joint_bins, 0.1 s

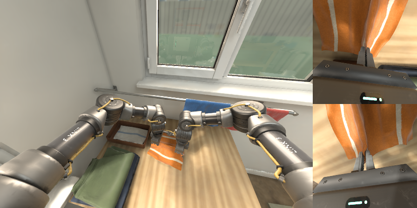R joints 81 15 -111 95 -67 -12 97, 482 -125 73, 3 -1 -100, 95 -31 3, 8. L joints 82 -3 -115 71 -63 -1 58, 530 14 73, 3 -1 -100, -95 31 -3, 2. Torso joints 797. Base. Head 3 39. Camera 136 4 744, 78 4 -63, 5 -100 0

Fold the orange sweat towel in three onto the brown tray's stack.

134 128 129 133 125 131 134 9 133 130 130 135 125 128 131 6 128 128 128 128 128 128
